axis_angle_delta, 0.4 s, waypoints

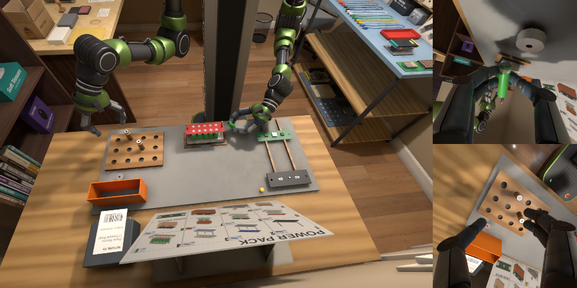R 455 -487 164, 0 0 -100, -63 77 0, 64, tips 0 -41 146, 12 40 147, -12 39 147. L 418 -46 63, 5 -86 -51, 97 16 -18, 13, tips 0 14 145, 12 -16 146, -12 -16 146. Base. Camera 900 -199 688, -54 9 -84, 12 99 3

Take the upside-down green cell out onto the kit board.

right position: 0.0 0.0 0.0; gripper: 6.4; thumb: 0.0 0.0 0.0; index: 0.0 0.0 0.0; middle: 0.0 0.0 0.0
left position: -0.4 0.4 5.8; rotation: 0.94 0.03 -0.34 2.7; gripper: 0.0; thumb: 0.0 -1.2 -0.4; index: 0.0 0.9 -0.3; middle: 0.0 0.9 -0.3
base: 0.0 0.0 0.0
